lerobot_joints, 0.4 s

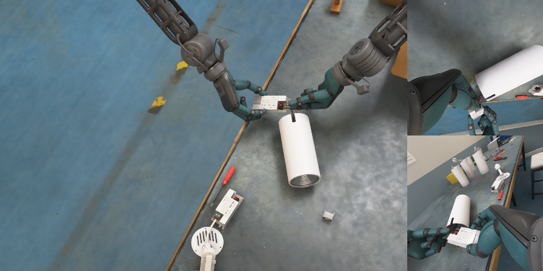R joints 63 6 -113 67 35 0 119, 475 203 61, -36 79 -49, 93 28 -24, 34, tips 16 21 124, 25 70 125, 7 70 125, -10 44 56. L joints 14 73 -54 103 107 -24 122, 460 290 78, 58 -80 -17, 13 -11 98, 0, tips 11 -41 125, 17 -48 125, 7 -44 68, -10 -41 60. Torso joints 409. Base. Camera 1242 498 1352, -42 -27 -87, -42 90 -8
{"right_j1.pos": 63.1, "right_j2.pos": 6.3, "right_j3.pos": -112.5, "right_j4.pos": 66.8, "right_j5.pos": 35.3, "right_j6.pos": 0.1, "right_j7.pos": 119.5, "right_grip.pos": 35, "right_thumb_x.pos": 16.1, "right_thumb_y.pos": 21.2, "right_thumb_z.pos": 124.4, "right_index_x.pos": 24.7, "right_index_y.pos": 69.7, "right_index_z.pos": 124.9, "right_middle_x.pos": 6.6, "right_middle_y.pos": 69.9, "right_middle_z.pos": 124.9, "right_ring_x.pos": -9.9, "right_ring_y.pos": 43.5, "right_ring_z.pos": 55.6, "left_j1.pos": 14.5, "left_j2.pos": 73.5, "left_j3.pos": -54.3, "left_j4.pos": 103.0, "left_j5.pos": 106.5, "left_j6.pos": -23.8, "left_j7.pos": 122.5, "left_grip.pos": 0, "left_thumb_x.pos": 10.9, "left_thumb_y.pos": -40.6, "left_thumb_z.pos": 125.5, "left_index_x.pos": 17.1, "left_index_y.pos": -48.4, "left_index_z.pos": 124.6, "left_middle_x.pos": 6.6, "left_middle_y.pos": -44.1, "left_middle_z.pos": 67.7, "left_ring_x.pos": -9.9, "left_ring_y.pos": -40.9, "left_ring_z.pos": 60.4, "t1.pos": 408.5, "forward.pos": 0.0, "left.pos": 0.0, "turn_left.pos": 0.0}

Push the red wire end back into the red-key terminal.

{"right_j1.pos": 63.0, "right_j2.pos": 6.4, "right_j3.pos": -112.2, "right_j4.pos": 67.1, "right_j5.pos": 35.2, "right_j6.pos": -0.4, "right_j7.pos": 119.3, "right_grip.pos": 19, "right_thumb_x.pos": 20.9, "right_thumb_y.pos": 60.1, "right_thumb_z.pos": 109.4, "right_index_x.pos": 21.7, "right_index_y.pos": 48.7, "right_index_z.pos": 117.9, "right_middle_x.pos": 5.8, "right_middle_y.pos": 52.4, "right_middle_z.pos": 118.2, "right_ring_x.pos": -9.9, "right_ring_y.pos": 43.6, "right_ring_z.pos": 55.6, "left_j1.pos": 14.7, "left_j2.pos": 73.7, "left_j3.pos": -54.2, "left_j4.pos": 103.3, "left_j5.pos": 106.4, "left_j6.pos": -24.1, "left_j7.pos": 122.9, "left_grip.pos": 0, "left_thumb_x.pos": 15.3, "left_thumb_y.pos": -49.4, "left_thumb_z.pos": 123.4, "left_index_x.pos": 17.7, "left_index_y.pos": -44.4, "left_index_z.pos": 123.5, "left_middle_x.pos": 6.6, "left_middle_y.pos": -43.9, "left_middle_z.pos": 67.1, "left_ring_x.pos": -9.9, "left_ring_y.pos": -40.9, "left_ring_z.pos": 60.5, "t1.pos": 408.6, "forward.pos": 0.0, "left.pos": -0.1, "turn_left.pos": 0.0}
